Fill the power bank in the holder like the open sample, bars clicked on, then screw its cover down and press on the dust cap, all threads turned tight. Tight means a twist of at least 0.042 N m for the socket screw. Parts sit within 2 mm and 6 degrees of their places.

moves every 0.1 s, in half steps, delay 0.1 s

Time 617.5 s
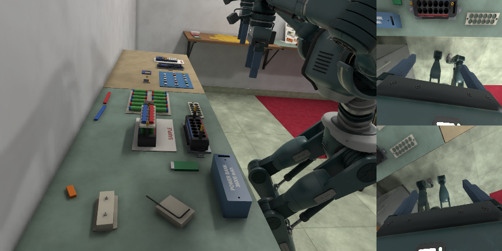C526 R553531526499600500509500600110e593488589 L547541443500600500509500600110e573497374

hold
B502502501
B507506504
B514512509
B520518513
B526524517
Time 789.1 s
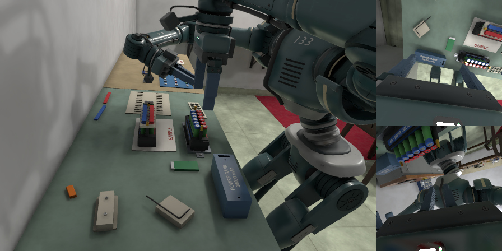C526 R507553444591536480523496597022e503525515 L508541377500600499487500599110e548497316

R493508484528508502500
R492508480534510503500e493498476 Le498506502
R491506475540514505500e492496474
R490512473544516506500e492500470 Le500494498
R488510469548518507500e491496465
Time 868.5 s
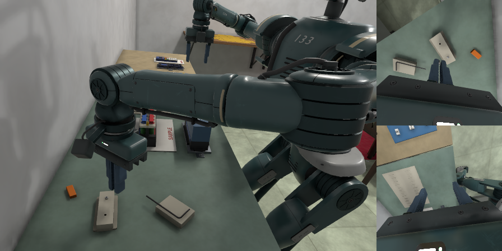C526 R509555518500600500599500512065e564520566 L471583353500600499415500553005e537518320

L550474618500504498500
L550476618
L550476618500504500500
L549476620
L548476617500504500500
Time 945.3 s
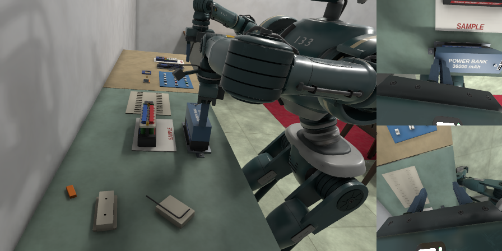C526 R509555518500600500599500512065e564521566 L514576415499600499518502598005e522514342

L500498500500620500500e500502500
L500498500500618500500
L500498500500610500510
L500498500500570500508
L500500500500526500500
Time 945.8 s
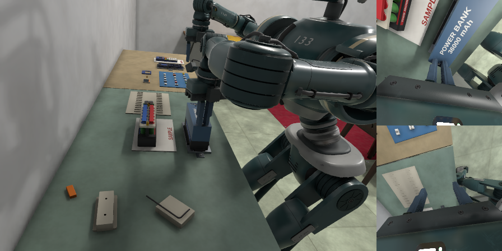C526 R509555518500600500599500512065e564521566 L514575415499600499594501533013e522516341

hold
L500500500500492500500
L500500500498450500500
L500500500498404500500e499488504
L500500500500384500500
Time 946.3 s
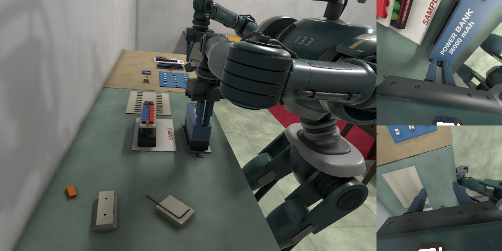C526 R509555518500600500599500512065e564521566 L514575415499600499586502552013e521516341

L500500500500380500500
L500500500500380500500
L500500500500380500500
L500500500500382500500e502486502
L500500500500380500500
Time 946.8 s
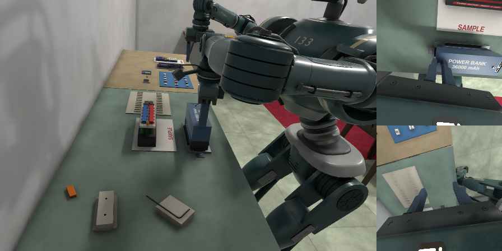C526 R509555518500600500599500512065e564521566 L514575415500600498491502600013e521515342

L500500500500380500500
L500500500500380500500
L500500500500382500500
L500500500500380500500
L500500500500382500500
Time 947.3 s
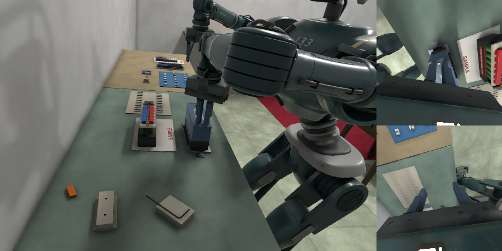C526 R509555518500600500599500512065e564521566 L513575415500600499406501535013e522512342

L500500500500382500500e502484502
L500500500498382500500
L502500500498380500500
L502500500500380500500
L500500500500380502500
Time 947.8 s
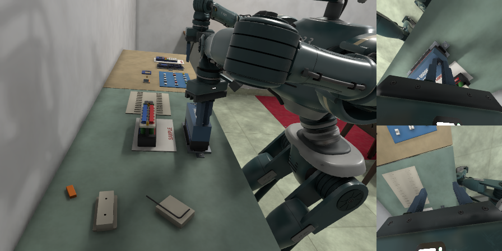C526 R509555518500600500599500512065e564521566 L514575415501600499428500431013e522509342

L498500500500382502500e503482505
L500500500500380500500
L500500500500380500500
L500500500500382500500
L500500500500382500500
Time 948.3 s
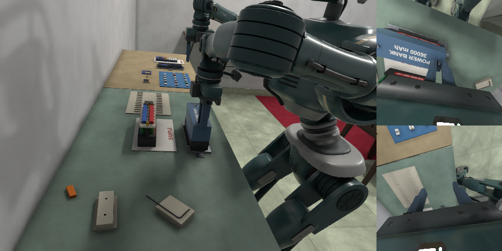C526 R509555518500600500599500512065e564521566 L513575415499600500531500405013e523506343

L500500500500380500500e503480505
L500500500500380500500
L500500500500388500500
L500500500500430500500
hold
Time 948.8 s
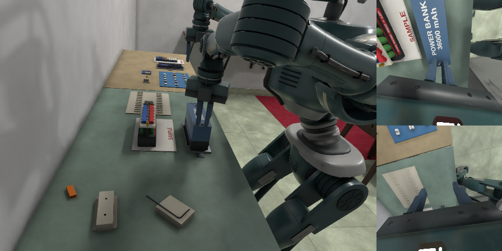C526 R509555518500600500599500512065e564521566 L514575415499600500598501479013e523501344

hold
L500500500500500498500
hold
L500500500500500500500
L500500500500500500487
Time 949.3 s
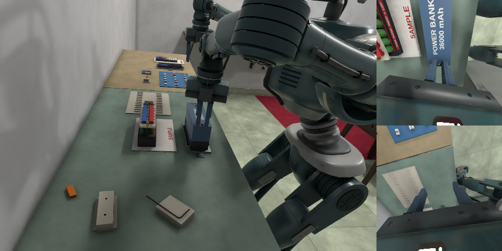C526 R509555518500600500599500512065e564521566 L514575415500600500599500484013e523501344

hold
hold
hold
L500500500500502500500
L500500500500508500500
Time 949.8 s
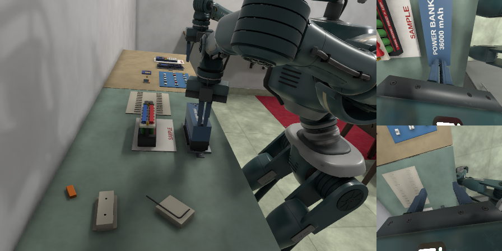C526 R509555518500600500599500512065e564521566 L514575415500600500599500484005e523501344

L500500500500516500500
L500500500500522500500
L500500500500528500500
L500500500500536500500
L500500500500542500500
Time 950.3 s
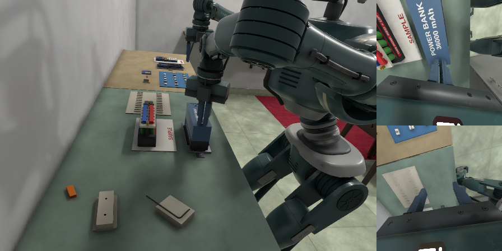C526 R509555518500600500599500512065e564521566 L514575415500600499594500465005e523502344

L500500500500554500500
L500500500500564500500
L500500500500572500500
L500500500500576500500e498506498
L500500500500578500500
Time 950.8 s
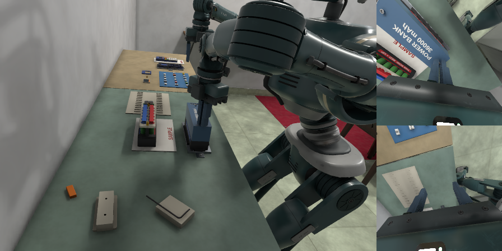C526 R509555518500600500599500512065e564521566 L514575415500600499559499419005e523505343

L500500500502578500500
L498500500502580500500
L500500500500580500500
L500500500500578500500e500502502
L500500500500578500500
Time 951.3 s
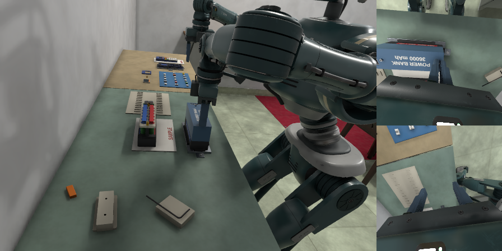C526 R509555518500600500599500512065e564521566 L514575415500600499489499401005e522507342

L500498500500578500500
L500498500500578500500
L500498500500580500500
L500498502500578500500
L500498502502578500500
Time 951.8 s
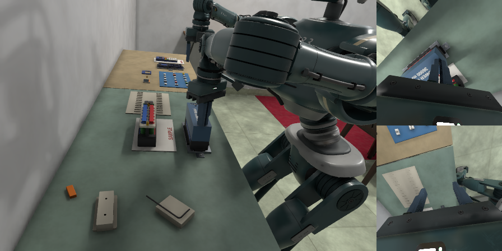C526 R509555518500600500599500512065e564521566 L514575415500600499425499434005e522509342

L500498502502578500500
L500498500500578500500e500500500
L500498500500580500500
L500498500500580500500
L500498500500578500500
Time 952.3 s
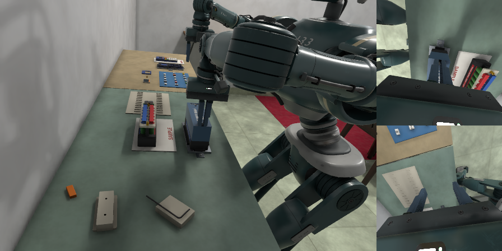C526 R509555518500600500599500512065e564521566 L514575415500600498400500502005e522511342

L500498500500578500500
L500498500500580500500
L500498500500578500500
L500498500500578498500e500500500
L500498500500580498500
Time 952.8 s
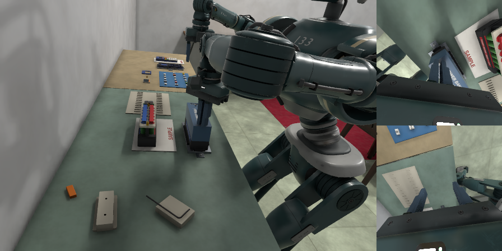C526 R509555518500600500599500512065e564521566 L514575415499600498428501569005e522513342

L500498500500580500500
L500498500500578500500
L500498500500578500500
L500498500500578500500
L500498500500578500500
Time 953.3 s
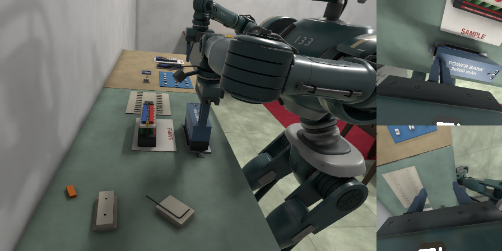C526 R509555518500600500599500512065e564521566 L514576415499600498494502600005e521514342

L500498500500578500500e500498498
L500498500500578500500
L500498498500578500500
L500498498500578500500
L500498500500580500500
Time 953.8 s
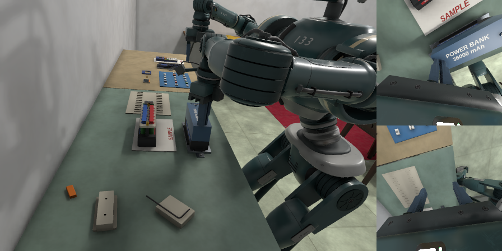C526 R509555518500600500599500512065e564521566 L514576415499600499562502578005e521515342

L500498500500576500500
L500498500500558500500
L500498500500536500500
L500498500500518500500
hold
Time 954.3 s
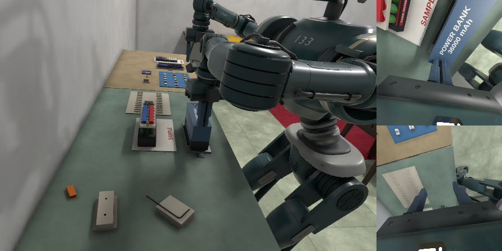C526 R509555518500600500599500512065e564521566 L514576415499600499593501536005e521517341

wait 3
L500496500
hold
hold
L500496500500500500510
L500496500500500500508
hold
hold
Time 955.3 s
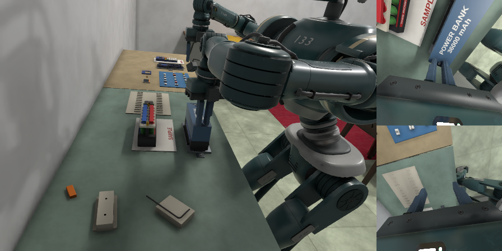C526 R509555518500600500599500512065e564521566 L514575415499600499594501535013e521517341

L500500500500474500500e500494500
L500500500500428500500
L502502500500398500500
L502502498500388500500e502490502
L500500500500386500500
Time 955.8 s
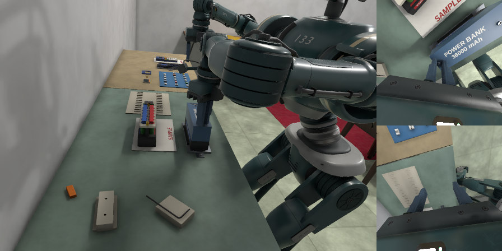C526 R509555518500600500599500512065e564520566 L514575415499600499561502579013e521516342

L500498500500386500500
L500500500500386500500
L500502500500384500500
L500500500500384500500e501486504
L500500500500386500500
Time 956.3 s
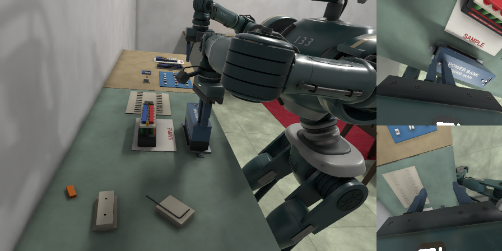C526 R509555518500600500599500512065e564521566 L514575415499600498458501591013e522514342

L500500500500388500500
L500500500500388500500
L500500500500386500500
L500500500500386500500
L500500500500384500500e502486502
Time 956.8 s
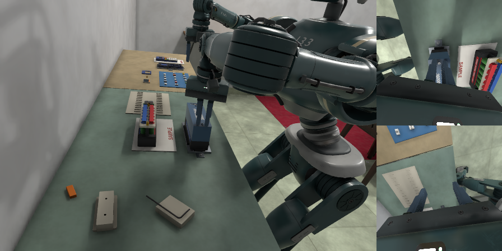C526 R509555518500600500599500512065e564521566 L514575415500600499400500508013e522511342

L500500500500386500500
L500500502500386500500
L500500500498388500500
L500500500498386500500
L500500500500386502500e504482501
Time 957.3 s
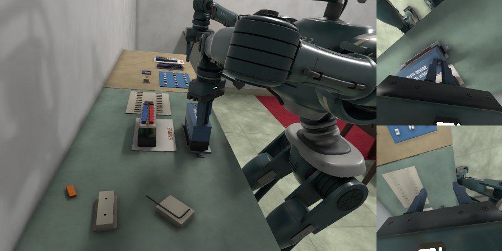C526 R509555518500600500599500512065e564521566 L514575415500600499446499416013e522509342

L500500500500386502500
L500498500500386500500
L500498500500386500500
L500500498500386500500
L500502500500410500500e502486500
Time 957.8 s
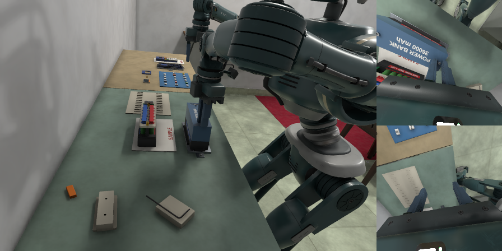C526 R509555518500600500599500512065e564521566 L514575415500600499547500412013e523505343

L498500500500456500500
hold
hold
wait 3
L500502500
hold
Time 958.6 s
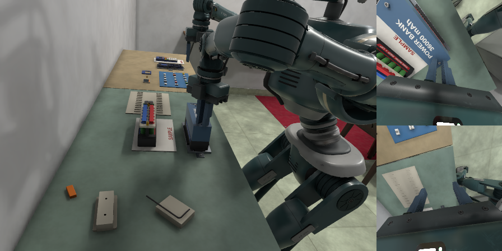C526 R509555518500600500599500512065e564521566 L513575415499600499571500430013e523503343

hold
hold
L502500500500500500487
hold
L500500500
hold
